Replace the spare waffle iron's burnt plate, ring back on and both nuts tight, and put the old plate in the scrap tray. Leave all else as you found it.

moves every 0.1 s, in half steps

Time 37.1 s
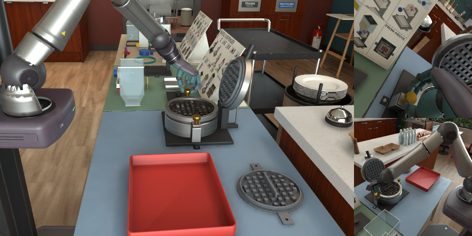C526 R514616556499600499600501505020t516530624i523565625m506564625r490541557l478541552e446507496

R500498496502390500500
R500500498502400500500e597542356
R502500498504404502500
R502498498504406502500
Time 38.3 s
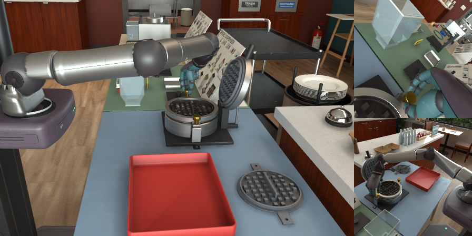C526 R514616556501600499446502584020t517530624i524565625m506564625r490543556l478542551e485559461

R500496500500372504500t497518494i499491497
R500494500500396504500
R498490498500438504500
R495490494498474504500
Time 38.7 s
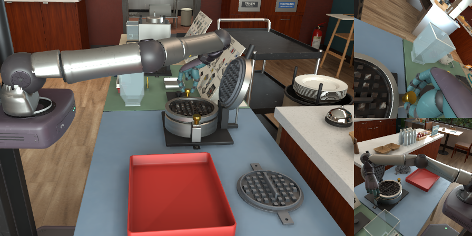C526 R515616557501600500406501535020t516531624i524565625m506565625r490543556l478542551e482563485

hold
hold
Rt499511497i498494499m501493498
Rm501492497
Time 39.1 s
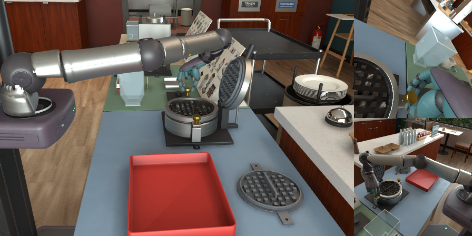C526 R515615556500600499405500532020t514531624i524565625m506566626r490543556l478542551e481563488

R498498498t500511497
Rm500493497
hold
hold
